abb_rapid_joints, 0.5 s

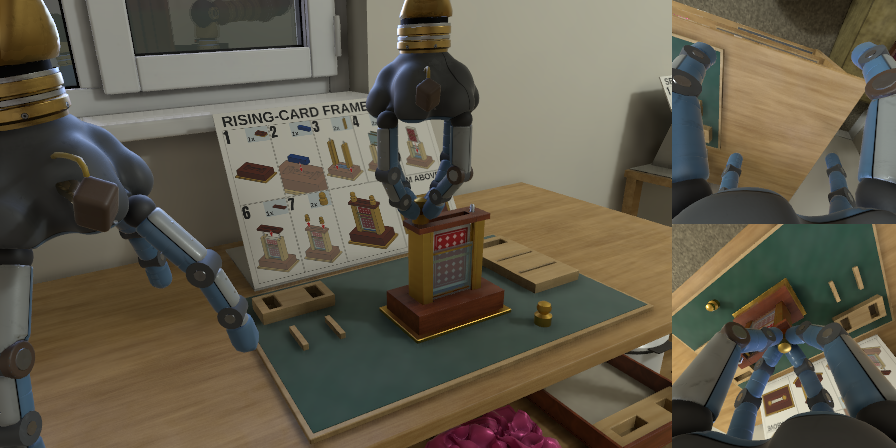R joints 56 60 -102 102 58 -85 44, 616 -238 927, 0 1 -100, 99 12 0, 12, tips 0 -16 178, 17 0 178, 0 16 178, -15 0 178. L joints 62 36 -98 111 40 -97 13, 547 143 907, 1 -10 -100, -83 56 -7, 195, tips 0 110 179, 110 0 179, 0 -110 179, -110 0 179. Torso joints 521. Base. Camera 154 155 1127, 81 -47 -35, -52 -85 -5
T_ROB_R: MoveAbsJ [56.1,59.5,-102.4,102.3,57.8,-85.5,43.6], vmax, fine, tool0;
T_ROB_R: g_MoveTo 12.2;
T_ROB_R: Set_thumb [0.0,-16.0,177.9];
T_ROB_R: Set_index [16.8,-0.4,178.1];
T_ROB_R: Set_middle [0.1,15.7,177.7];
T_ROB_R: Set_ring [-15.0,-0.2,177.9];
T_ROB_L: MoveAbsJ [62.3,36.0,-97.8,110.9,39.8,-97.5,12.8], vmax, fine, tool0;
T_ROB_L: g_MoveTo 195.4;
T_ROB_L: Set_thumb [0.0,109.8,178.8];
T_ROB_L: Set_index [109.8,0.0,178.8];
T_ROB_L: Set_middle [0.0,-109.8,178.8];
T_ROB_L: Set_ring [-109.8,0.0,178.8];
Set_torso [521.5];
Set_base [0.0,0.0,0.0];

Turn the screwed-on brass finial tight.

T_ROB_R: MoveAbsJ [57.9,48.4,-93.6,102.1,48.7,-95.3,97.0], vmax, fine, tool0;
T_ROB_R: g_MoveTo 0.0;
T_ROB_R: Set_thumb [0.0,-9.4,174.5];
T_ROB_R: Set_index [5.3,-0.3,172.0];
T_ROB_R: Set_middle [0.2,6.1,172.6];
T_ROB_R: Set_ring [-5.2,-1.1,172.8];
Set_base [0.0,0.1,0.0];
